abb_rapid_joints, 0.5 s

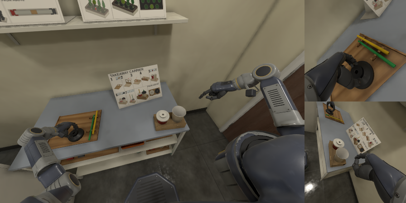R joints 90 71 -66 85 98 -89 -52, 409 -450 284, 0 0 -100, 72 69 0, 0, tips 33 78 95, 29 110 122, 6 40 64, -10 37 59, -22 37 55. L joints 41 32 -5 61 33 -71 -56, 537 438 47, 0 0 -100, -97 25 0, 41, tips 15 -18 124, 24 -74 125, 6 -74 125, -10 -40 63, -21 -40 57. Torso joints 660. Base. Camera 109 -20 719, 64 -16 -75, -24 -97 0
T_ROB_R: MoveAbsJ [90.0,71.3,-65.6,84.7,98.0,-89.1,-51.8], vmax, fine, tool0;
T_ROB_R: g_MoveTo 0.0;
T_ROB_R: Set_thumb [33.2,77.7,94.6];
T_ROB_R: Set_index [28.8,109.9,121.6];
T_ROB_R: Set_middle [5.6,40.1,63.6];
T_ROB_R: Set_ring [-9.5,37.4,59.1];
T_ROB_R: Set_little [-21.8,37.3,54.8];
T_ROB_L: MoveAbsJ [41.0,32.5,-5.3,61.0,32.8,-70.6,-55.5], vmax, fine, tool0;
T_ROB_L: g_MoveTo 41.4;
T_ROB_L: Set_thumb [15.1,-17.9,124.4];
T_ROB_L: Set_index [23.6,-74.3,125.4];
T_ROB_L: Set_middle [5.9,-74.3,125.1];
T_ROB_L: Set_ring [-9.5,-40.4,63.1];
T_ROB_L: Set_little [-21.2,-39.5,57.1];
Set_torso [660.1];
Set_base [0.0,0.0,0.0];

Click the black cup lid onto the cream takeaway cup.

T_ROB_R: Set_thumb [33.1,77.7,95.3];
T_ROB_R: Set_index [28.7,109.4,121.4];
T_ROB_R: Set_middle [5.6,40.1,63.5];
T_ROB_R: Set_ring [-9.5,37.5,59.2];
T_ROB_R: Set_little [-21.5,37.4,55.1];
T_ROB_L: MoveAbsJ [40.0,31.4,-5.9,68.3,31.5,-75.3,-51.0], vmax, fine, tool0;
T_ROB_L: g_MoveTo 25.2;
T_ROB_L: Set_thumb [15.9,-27.7,123.3];
T_ROB_L: Set_index [23.6,-68.3,124.3];
T_ROB_L: Set_middle [6.4,-69.6,124.1];
T_ROB_L: Set_ring [-10.5,-40.4,58.3];
T_ROB_L: Set_little [-21.0,-40.8,53.7];
Set_base [0.0,-0.1,0.0];
